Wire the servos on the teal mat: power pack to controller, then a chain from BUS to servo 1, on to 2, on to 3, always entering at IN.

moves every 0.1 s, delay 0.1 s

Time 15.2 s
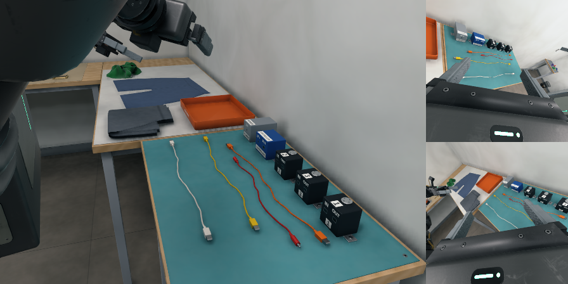C526 R482520396524544587592519465110e488484278 L434547518586535464480459411110e330561519

hold
R500497500 L500497500
R500490500e500491500 L500490500e500490500
R500481500e500482500 L500481500e500481500
R500474499e500475500 L500474499e500475500
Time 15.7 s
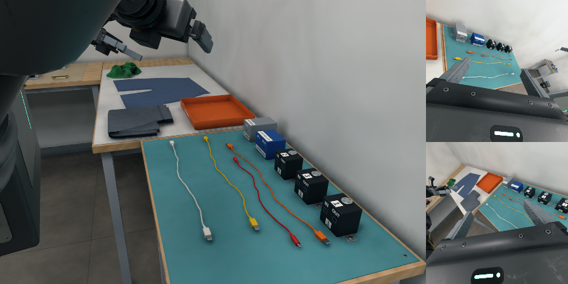C526 R482516396524544587592519465110e488481278 L434543518586535464480459411110e330558520

R500473499e500475500 L500473499e500474500
R500476500e500476500 L500476500e500476500
R500483500e501480501 L500483500e499482499
hold
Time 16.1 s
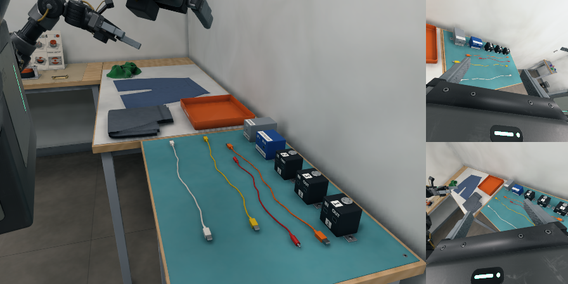C526 R482507396524544587592519465110e488472278 L434534518586535464480459411110e330549520

R500499500
hold
hold
hold
hold
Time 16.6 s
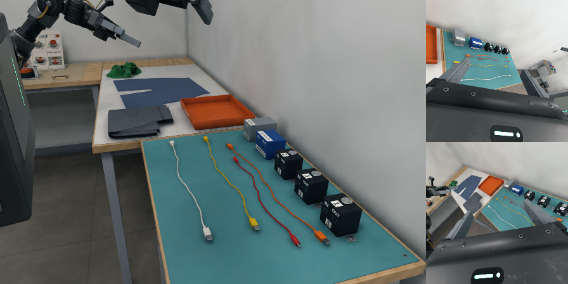C526 R482507396524544587592519465110e488471278 L434534518586535464480459411110e330548519

B507500503
B522500508
B537500513
B544501515
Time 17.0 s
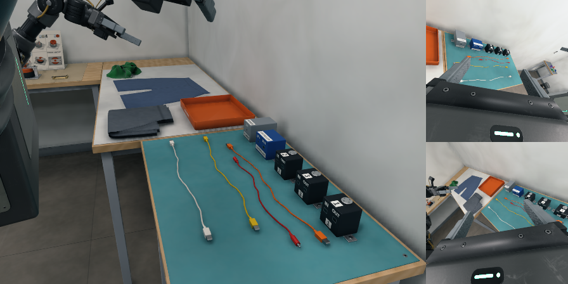C526 R487506400523543587592519466110e497471284 L437533521587535466482459411110e334548522

B542501515
B531500511
B514500503
hold
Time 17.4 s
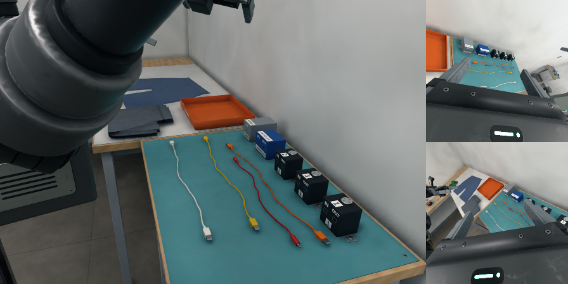C526 R501508411519544587593519469110e512471293 L447535530588536468485458410110e341548526

hold
hold
hold
hold
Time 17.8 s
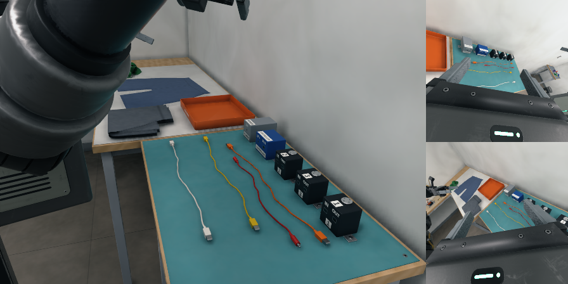C526 R499507410520544588593519469110e511471293 L445534529588535469485459410110e341548526

hold
hold
hold
hold
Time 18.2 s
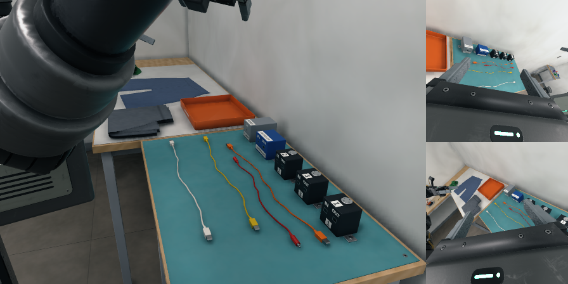C526 R499507410520544588593519469110e511471293 L445534529588535469484459410110e341548526

hold
R501501500e497498499 L501502500500500500494
R504504499499502500500e482484495 L504509498502499500500
R507508498498504500500e461466493 L509518497504498500500
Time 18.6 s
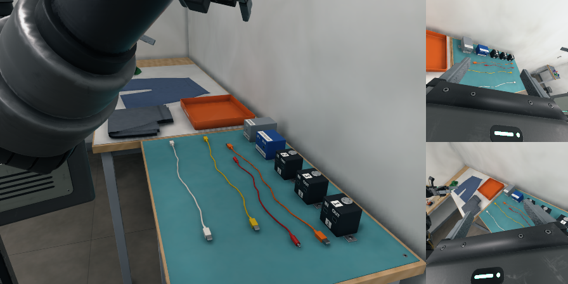C526 R500508410520544587593519469110e509469292 L446535529588535469485459410104e341549526

R511511498497506499493e441452496 L512525496506497500491
R514511496497507499500e435452503 L513528496506497501500
R517511495497508499500e452466508 L513529497506497501500
R519512494497508500500e475480511 L514529497507497501500
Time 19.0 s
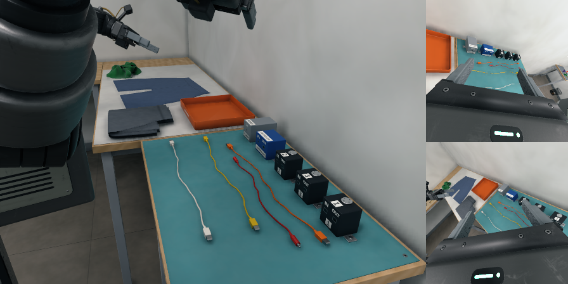C526 R504512409528547584590517460103e488453293 L450545528589538475488466407095e341552525

R523517494496509501496e491488515 L518534495508496501491
R528522493495512501500e492487522 L523544493510495502500
R531527492494514500495e489484530 L526552492511494503490
R530528491494515500500e486482537 L527556492512493503500
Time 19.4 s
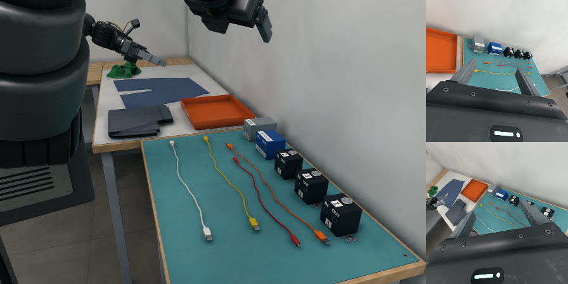C526 R514519406539552576583515447094e485448301 L459561525589543485495478403076e341555524

R529528491494515500496e492486537 L528553492511492503491
R528526490494514500500e505495531 L527549491510491504500e518500510
R528525490495513501495e516503525 L527544490509489505492e527512510
R528523491495513501500e522507522 L528540489507487506500e539533506
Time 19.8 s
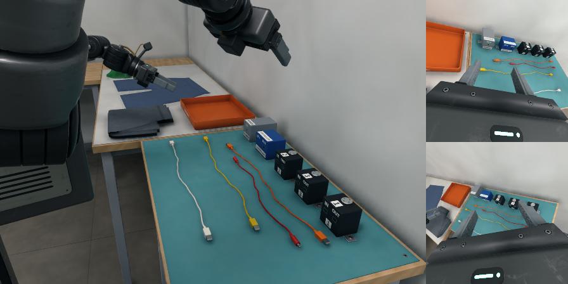C526 R525529402551558563572511432085e486445313 L469580522588548502507491401059e347556527

R527523492495513502496e524509523 L528536488505486507496e550547502
R527525492494513502500e527512524 L528532487504483507500e562547501
R529527491495514502495e529514524 L528527487502482507497e571536502
R527525491495513502500e527516521 L524518487501483506500
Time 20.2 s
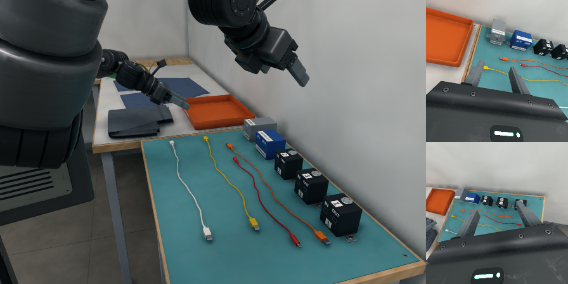C526 R535539399560563550559508420076e496450321 L479593517580555522528498404052e368573527

R523520492496511502500e523515517 L519510489500485505500
R518516494497509502500e520513513 L514505491500487504500e563489509
R515515494497508502495e518513511 L512504492499489503500e562469513
R513513495498507501500e515512509 L512504492499491503500e555451517
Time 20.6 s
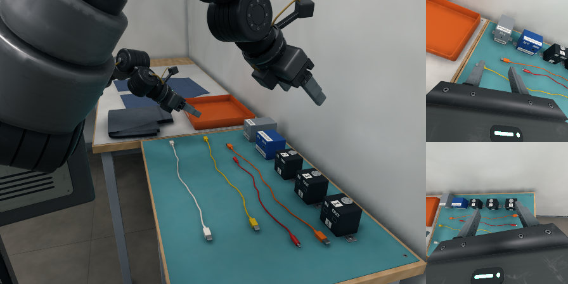C526 R543546396563567539548506412071e505455326 L486596512573559535544499410052e392570529

R511511496498506501500e512510507 L508503496499492502497e548438517
R509508497499505501500e510509506 L507504495498493502500e546435512
R508508497498504501500e510509505 L504504496498493503500e546435505
R508508497498504501500e510509505 L504504496498494503500e550436498
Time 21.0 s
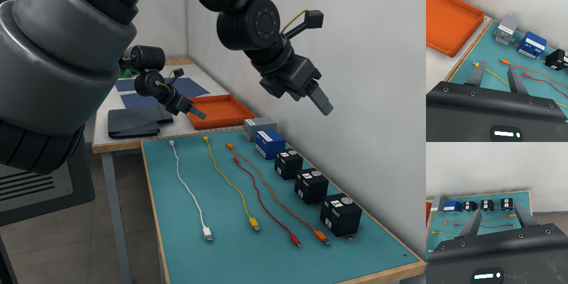C526 R547550395565569533541504409071e509459328 L489597510568561541552499415049e410548534

R509509497498504501500e510509505 L504503497499494503500e550438490
R510512496499506502495e513513506 L507504497499492503500e560436479
R514519494498509503500e519519509 L511505495498487504500e576434461
R517526493497512504490e525528513 L515505492498483504495e583441447
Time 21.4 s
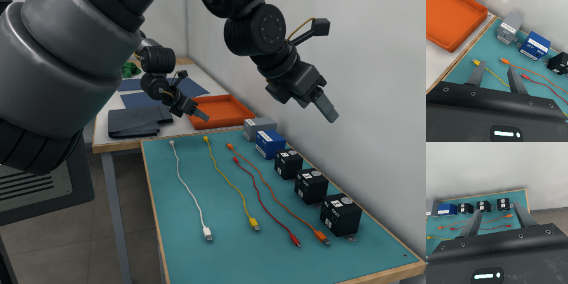C526 R550554394565571526534503406066e514464331 L491599509562564546561499421049e432524526

R518534492497513505500e529535516 L518506489497480505500e577455438
R516538491497514505493e526534519 L519507486496479505495e563469439
R510542492497515505500 L519508484496478504500e552478441
R503544494497515506494 L519509483495478504500e542484445
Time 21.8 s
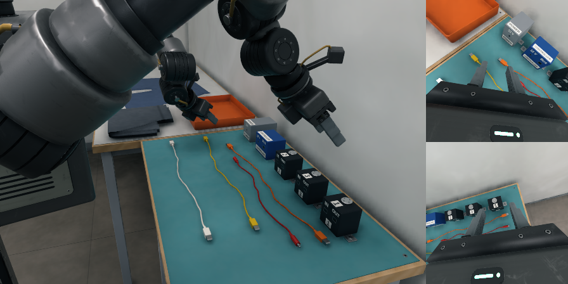C526 R557568390563576512516501401053e524476338 L499601504544568558580500439041e456510504

R495545496498513506500 L519509483495479503500e534487449
R490546496499512506495 L520508483494479503495e527494456
R485546497500511505500 L520508482495479503500e523502462
R482545498500510504494 L521508482494479502500e521505463
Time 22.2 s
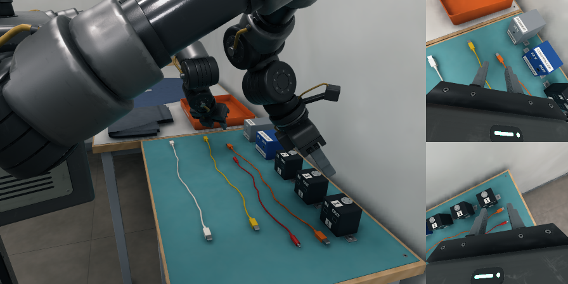C526 R554586389558581500500500400042e528487349 L506604498524574563593500464036e467507486

R479543499500509504500 L520508482494480501500e519508465
R478542499500508504495 L520508482494480501495
R479542499500509505500 L520508482494479501500
R481540499500509504500 L521508482495479500500
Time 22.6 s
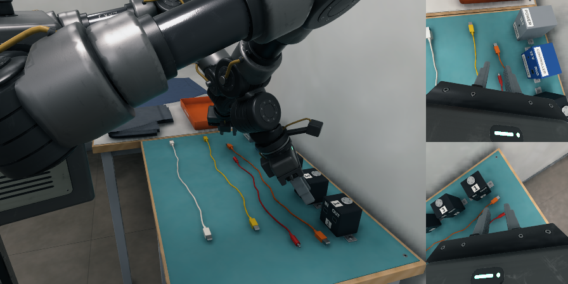C526 R546602389554584494488500401031e530498360 L514607491506579561600500491031e474512474

R486535499500510503500 L518511485496480500500
R491528498500510502500 L513513487496482500500
R496521498500510501500 L507516492497484499500
R498516499500509500500 L502517496499487499500
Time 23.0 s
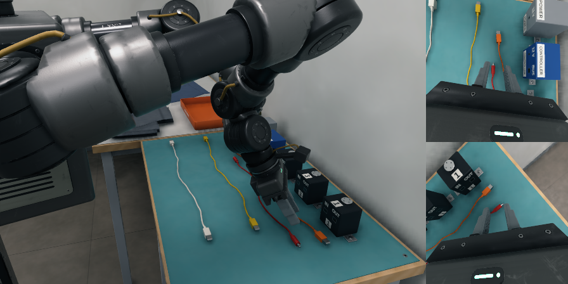C526 R542614388550586487475500403031e531508366 L519612486491582556599500515031e478522463

R499511500500507500500 L500516499500490500500
R499507500500505500500 L499512500500493500500
hold
L499502500
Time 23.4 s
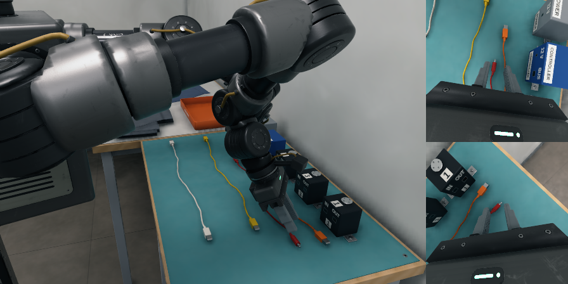C526 R542617388549586483468500405031e531512368 L519617485485582555597500526031e479529459

R500500500
hold
hold
L499509502501499500496
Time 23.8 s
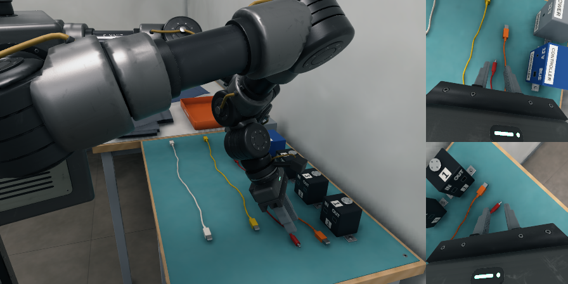C526 R542617388549586483468500405031e531512368 L519617485485582555597500526031e479529460

L498518503501499500493
L497525504
L497524503
L498520502
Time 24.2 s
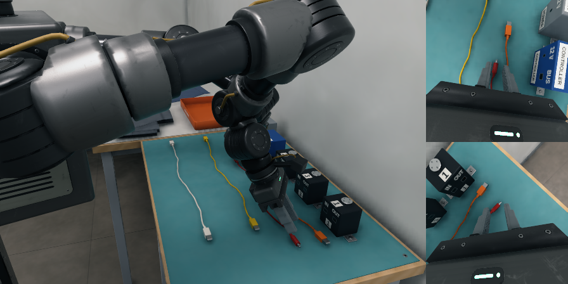C526 R542617388549586483468500405031e531512368 L518625487485582556596500527024e479536459

L499515500
L500507500
L500503500
hold
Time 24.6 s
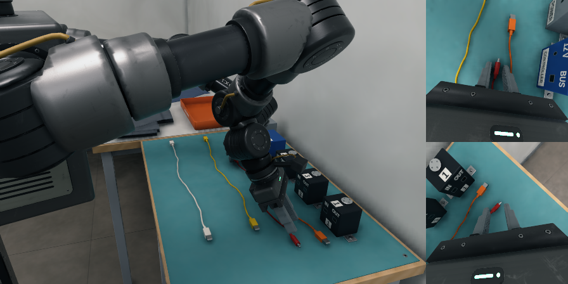C526 R542617388549586483468500405031e531512368 L518629487485582556596500527024e479539458

L500500500500500500476
hold
hold
hold
hold
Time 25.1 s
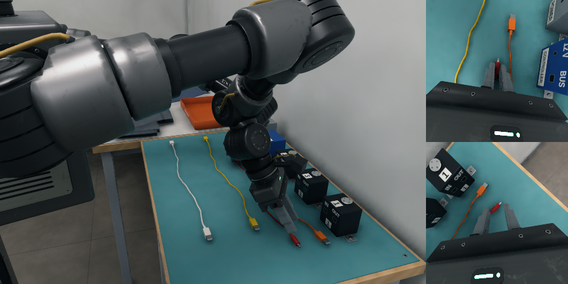C526 R542617388549586483468500405031e531512368 L518629487485582556596500527010e479540458

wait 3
L501492500500505500500
L502484499500510500500
R500499500500504500500 L503479498500516500500
R501499501500509500500 L502482497499519500500
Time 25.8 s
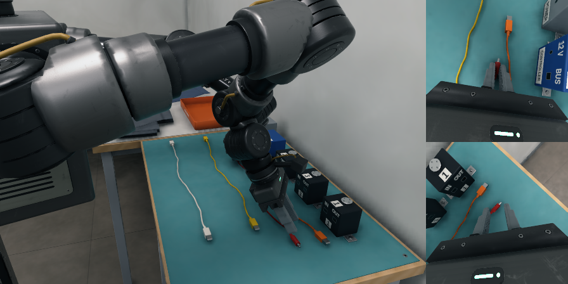C526 R542617388548586483468500405031e531512368 L518625487489582557598500519010e478532462

R502500501500514500500 L503488496499521500500e495471518
R502500501500517500500e495502510 L503493497500521500500e496477513
R502500501500519500500 L503496496500521501500e495482513
R502499502500519499500 L504496496500522500500e494489519
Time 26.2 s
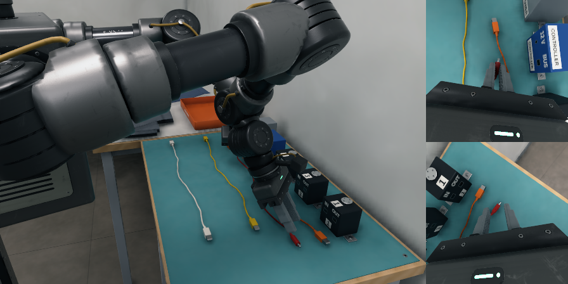C526 R543617388545586475451500413031e529512371 L520621485505582558600500491010e477523468

R501501502500519500500 L503498495499522500500e493492521
R502500502500519500500 L504497495499522500500e492491521
R502501502500520500500e495503509 L503497495500521500500e491493522
R502501501500520500500e493500512 L503496495500521500500e490497524
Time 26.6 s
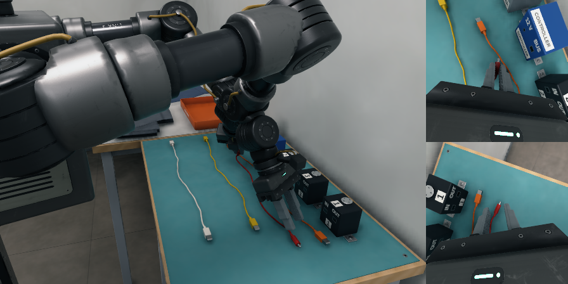C526 R543617389537586464430500428031e528515374 L521620483521582553593500463010e474520476

R501500502500520500500 L503497495500521500500e488502528
R501499503500519500500 L503497495500522500500e487501528
R501500502500519500500 L503498494500522500500e486505529
R502500502500518500500 L503497494500521499500e486503527
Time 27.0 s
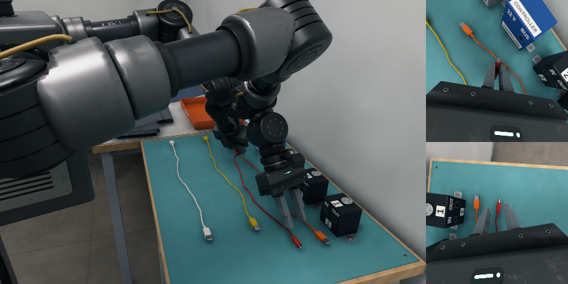C526 R544617390526586456414500449031e526516378 L522618481535582545579500439010e470520486

R501500502500516500500 L502497494499519500500
R500500502500514500500e496504507 L502497495500516500500
R500500502500510499500e495499507 L501498497500512500500
R501500501500507499500 L501499498500508500500
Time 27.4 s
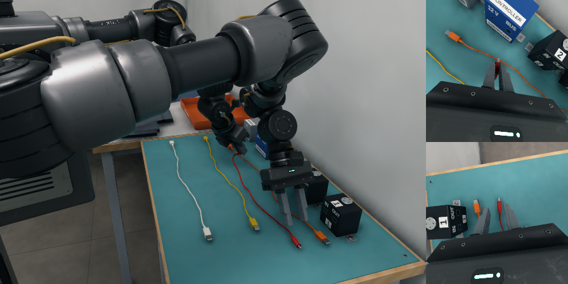C526 R544618391516586451405500468031e525518380 L523617479545582536562500422010e466520493

hold
Re499498501 L500499499500502500500
R500500499
R500499499500500500500
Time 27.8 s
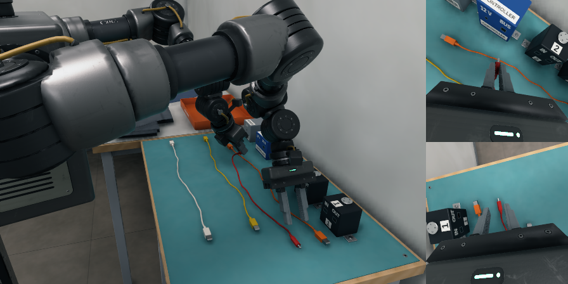C526 R545618391515586451404500472031e525517381 L523617479547582533558500418010e465519495

hold
R500504499500500500496
R500513495
R500521493500500500494
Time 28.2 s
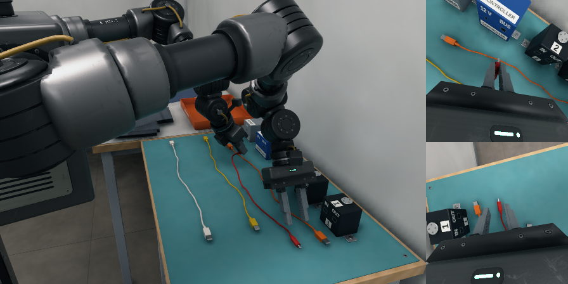C526 R544618390515586451404500472027e525519381 L523617479547582533558500418010e465519495

R500524493
R500522495
R500517497500499500500 L500500500
R499510499
